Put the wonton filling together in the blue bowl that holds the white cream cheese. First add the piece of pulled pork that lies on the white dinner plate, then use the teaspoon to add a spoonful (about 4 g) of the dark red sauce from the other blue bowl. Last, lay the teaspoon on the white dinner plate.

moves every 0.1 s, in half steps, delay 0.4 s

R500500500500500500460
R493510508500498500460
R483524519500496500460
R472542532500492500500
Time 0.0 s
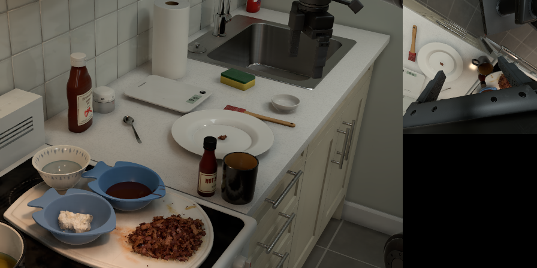C529 R564635568500600500529499404110e610580479

R463556544500488500460
R456566552500486500460
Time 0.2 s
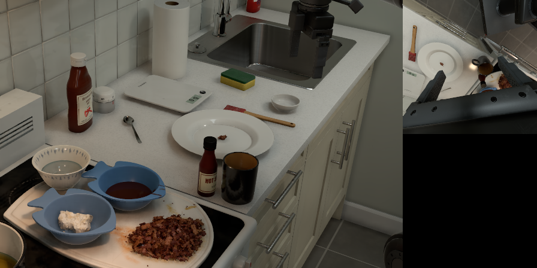C529 R564635569500600500529500404110e610580479

R451570555501486502460
R452570557503486501465
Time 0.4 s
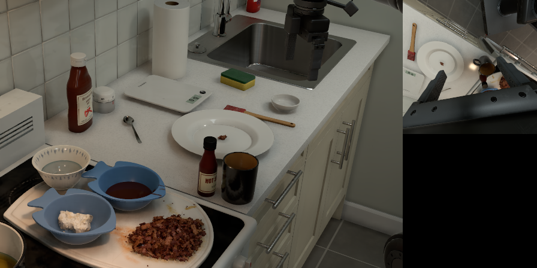C529 R561639571500600499531499405101e609580481

R452572557502486499500
R452572557500484500500
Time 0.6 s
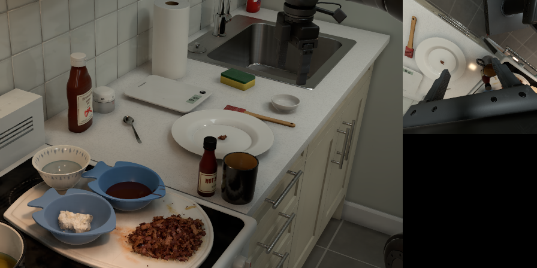C529 R557646576501600499536499407083e606581486

R452572557501484502500
R452572554501484502500
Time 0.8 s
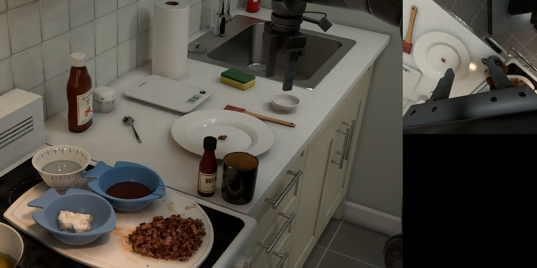C529 R552653582500600499541499409065e602582493

R452572554503482501500
R456576552503484501500
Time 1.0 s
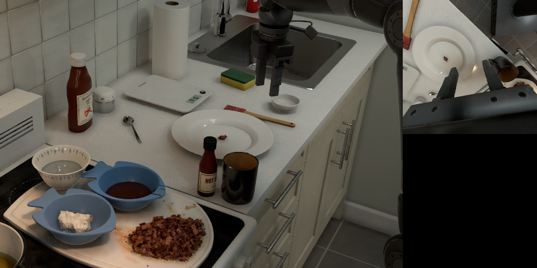C529 R546661588501600499546499411047e597585500

R458580548500486500500
R464580543500490500500
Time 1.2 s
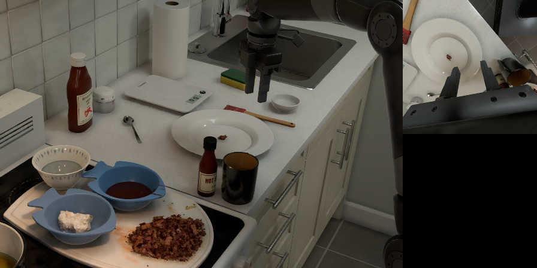C529 R541669594500600499551499414044e593588507

R470578537503492501500
R478564526503494501500
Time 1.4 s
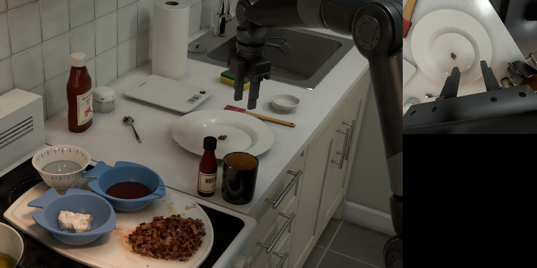C529 R536677600500600500557500418044e588592514

R486546517500494500500
R493524508e500512516
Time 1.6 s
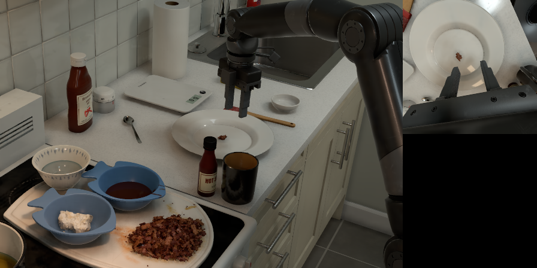C529 R533684603500600499560499420044e584597521

hold
R500500500
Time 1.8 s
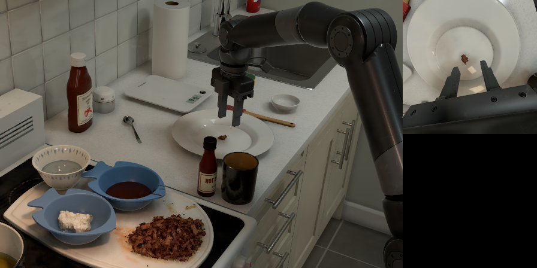C529 R529694608500600500563500422044e580601526

hold
hold
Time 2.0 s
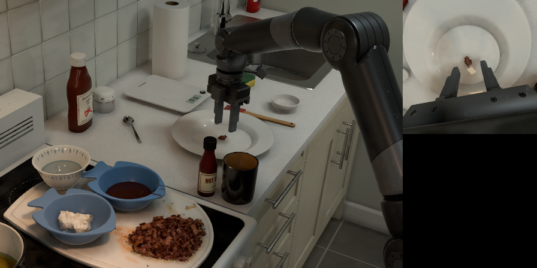C529 R527699609500600499564499424044e579604529

R498508501
R497520502
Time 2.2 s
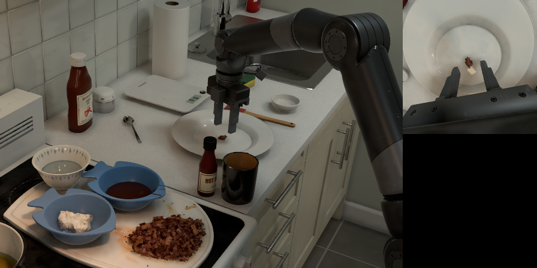C529 R527699610500600500564500423044e579605530

R497528504
R499526503500500500496
R498524501
R498520501
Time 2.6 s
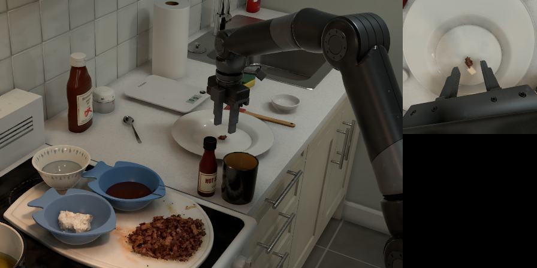C529 R527699610500600500564500423044e579605531

R500514500
hold
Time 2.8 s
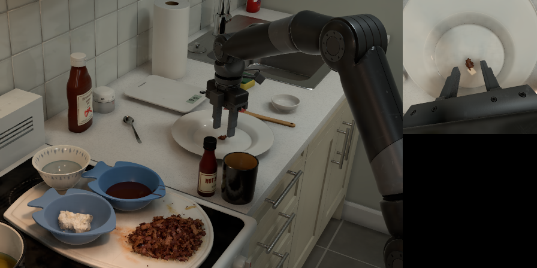C529 R527703610500600500564500423044e578606532

R500502500500500500496
R500500500
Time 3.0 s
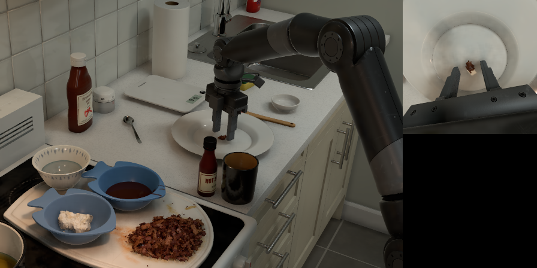C529 R527705610500600500564500423044e578607532

R500500500500500500496
hold
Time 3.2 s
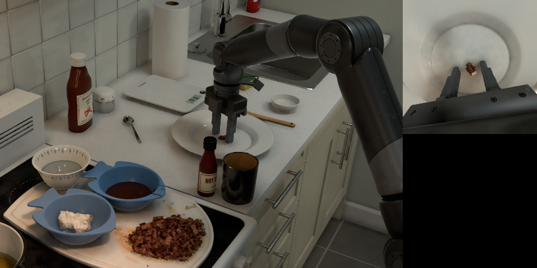C529 R526707610500600500564500423040e577607533

R500498500500500500496
hold
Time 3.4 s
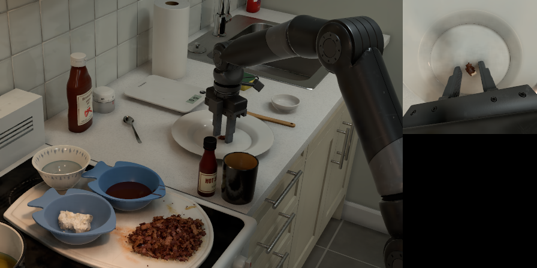C529 R527707610500600500564500423036e577607533

R500500500501500502496
hold
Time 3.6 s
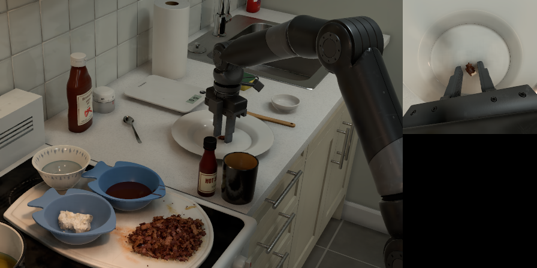C529 R527707610500600500564500423032e577607533

R500500500500500500496
hold
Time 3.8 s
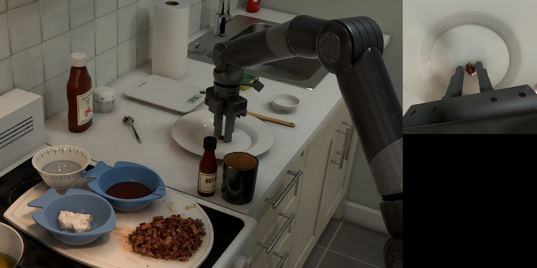C529 R527707610500600500564499423028e577607533

R500500500500500500496
hold
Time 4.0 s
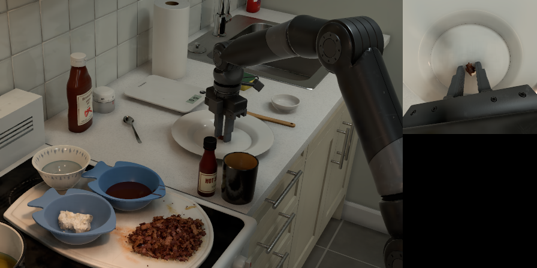C529 R527707610500600500564500423024e578607533

hold
R500500500500500500496
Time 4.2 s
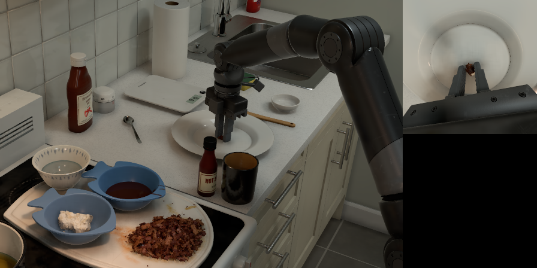C529 R527707610500600500564500423020e578607533

hold
hold
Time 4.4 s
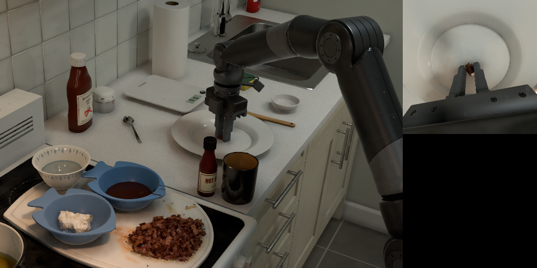C529 R527707610500600500564500423018e578607533

hold
R494476494
R488454482
R474436462502498499500
R463434445500494500500
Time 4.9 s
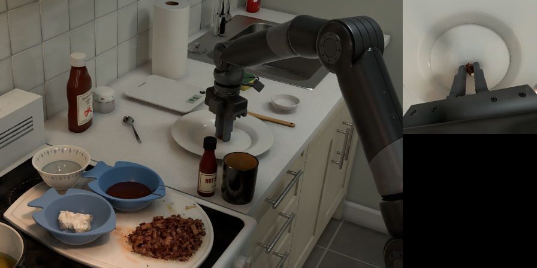C529 R527707610500600500564500423017e578607533

R450444427500488500500
R445460418499484498500
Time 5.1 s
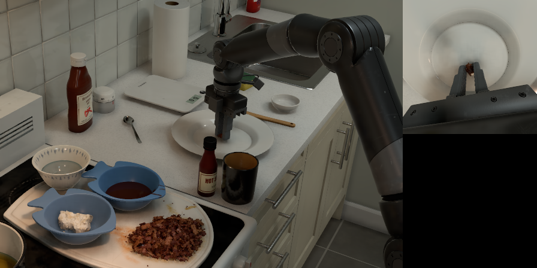C529 R526704609500600500564500423017e578607532

R440468412499482498500
R438470413500484500500
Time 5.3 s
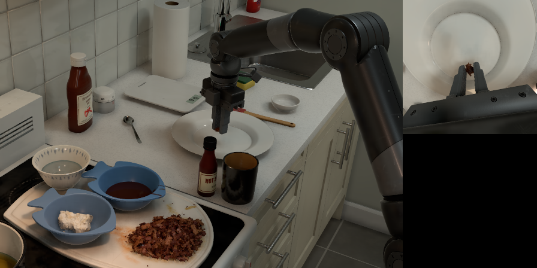C529 R523697604500600500565500424017e578604528

R437476412498484501500
R438478409498484501500
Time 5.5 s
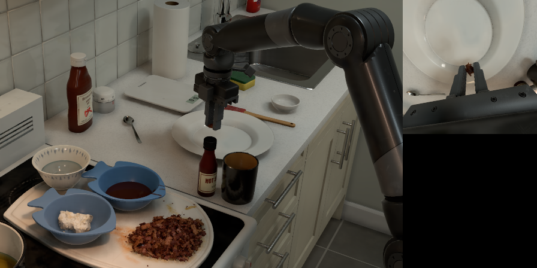C529 R517692596500600500569501428017e578600523

R438482409500484500500
R438484409500484500500
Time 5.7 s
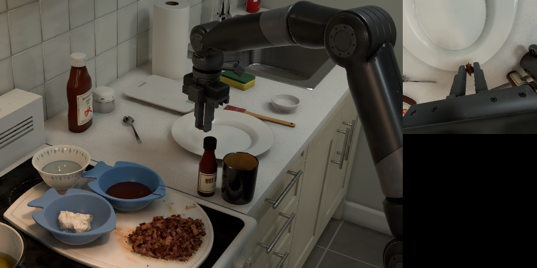C529 R511688587500600500574500432017e577598518

R436490410500482500500
R437492412500482500500
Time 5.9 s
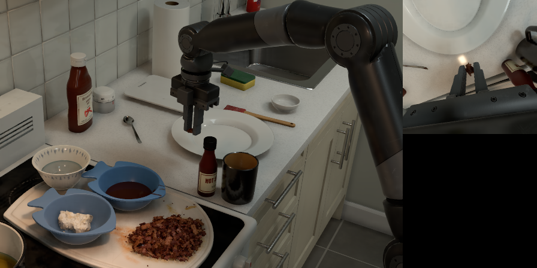C529 R504686577500600500578500437017e576596514

R436494410498480501500
R436498410498482501500
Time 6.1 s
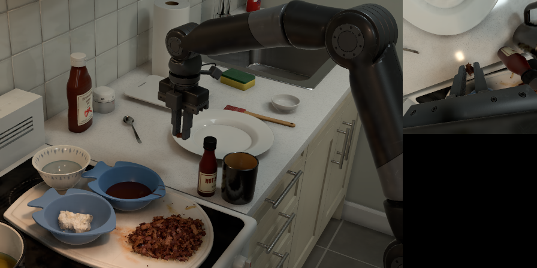C529 R497684567500600500581500442017e575594510

R435500408500482500500
R437500407500482500500
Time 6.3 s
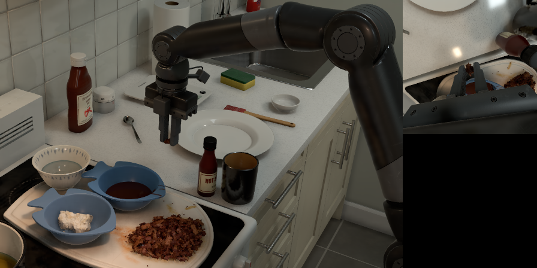C529 R491683557500600501585500447017e574594507

R438500409500482500500
R436500410500482500500
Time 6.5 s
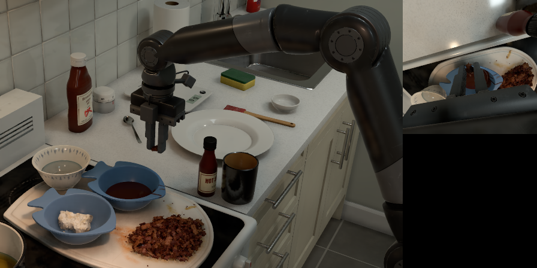C529 R484682547500600500589500454017e571594504

R436502410498480501500
R438504409498480501500
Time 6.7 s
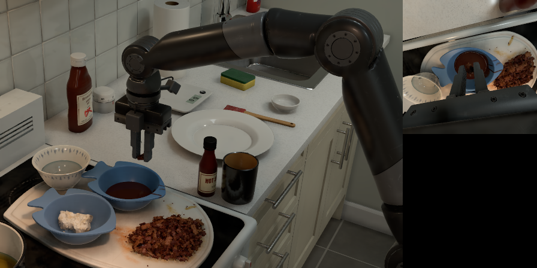C529 R477682537500600500591500460017e568595502

R441506414500484500500
R445508423500488500500
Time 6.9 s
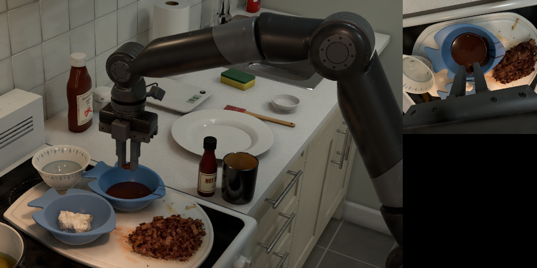C529 R471683527500600500594500466017e565596499

R458508441501492502500
R473508460501494502500
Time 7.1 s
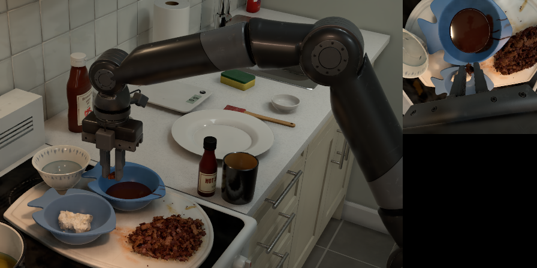C529 R464683517500600500596500473017e561597498

R487502480
hold
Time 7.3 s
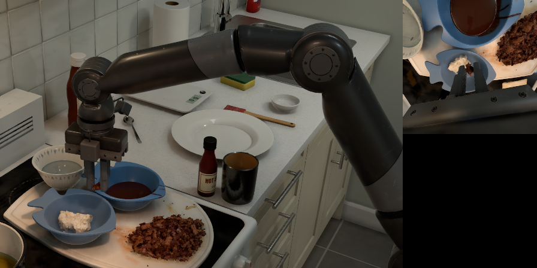C529 R459683510500600500597500477017e556600495

hold
hold
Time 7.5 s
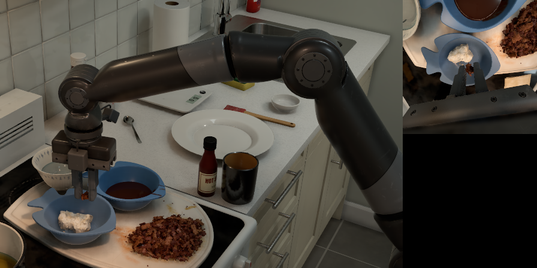C529 R454684502500600500598500481017e552602493

R494520510500500500490
R486538519
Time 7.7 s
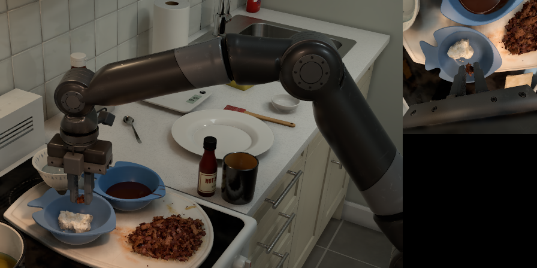C529 R453685501500600500598500482017e551602493

R484548520
R488546516
R494542510
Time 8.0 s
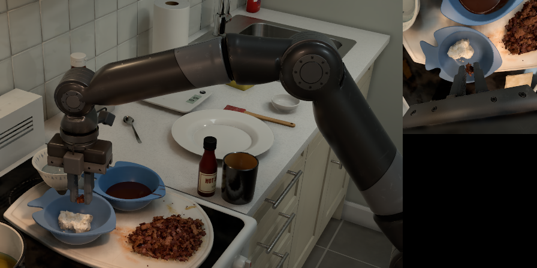C529 R453685501500600500598500482017e551602493

R497532504500500500513
R500518500
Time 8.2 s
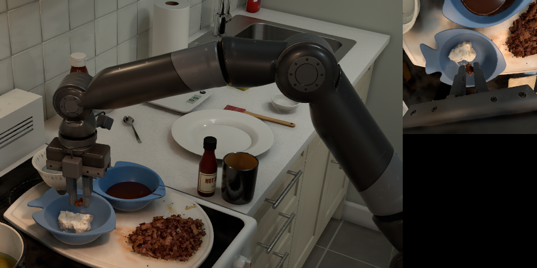C529 R451689503500600500598500482017e549604494

hold
hold
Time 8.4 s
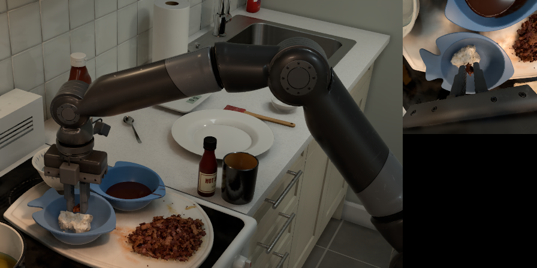C529 R450694504500600500598500482016e547607495

hold
hold
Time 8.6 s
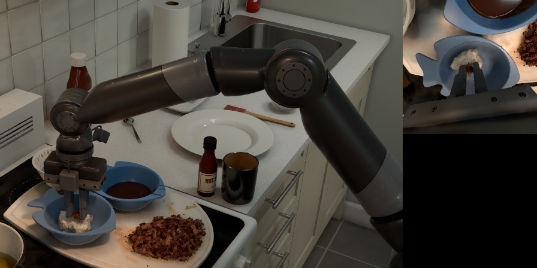C529 R450698505500600500598500482016e546608496

R500476500
R500450504
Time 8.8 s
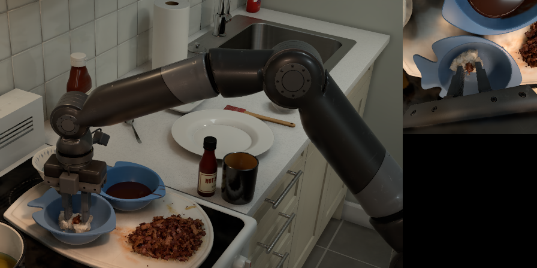C529 R450699505500600500598500482029e546608496

R504428519
R508426539499496498500
R515446567500488500500
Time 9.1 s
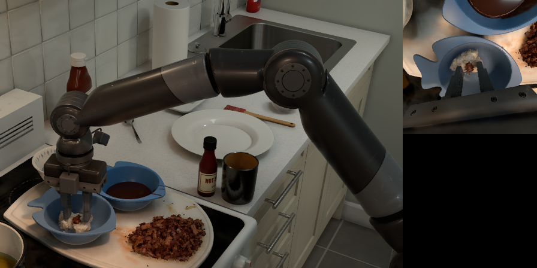C529 R450699505500600500598500482029e546608496

R519476592500482500500e515504544
R520492606500482500500
